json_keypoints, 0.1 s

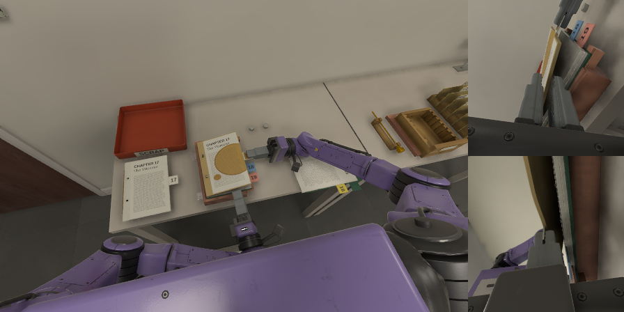R 449 -142 72, -2 100 5, -1 5 -100, 1. L 315 -71 73, 100 2 0, 0 -22 -98, 13. Base. Head -12 60. Camera 115 -14 684, 48 -10 -87, -21 -98 0
{"right": {"points": [451.5, -261.9, 66.7, 449.0, -142.6, 83.0, 448.9, -141.5, 61.8]}, "left": {"points": [195.5, -73.2, 73.2, 315.5, -74.4, 56.9, 315.4, -67.1, 89.2]}, "base": [0.0, 0.0, 0.000], "head": [-0.213, 1.052]}

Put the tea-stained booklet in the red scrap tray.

{"right": {"points": [452.0, -261.1, 69.0, 449.5, -142.1, 87.2, 449.4, -140.8, 67.3]}, "left": {"points": [195.5, -73.2, 73.1, 315.5, -74.4, 56.7, 315.4, -67.1, 89.1]}}
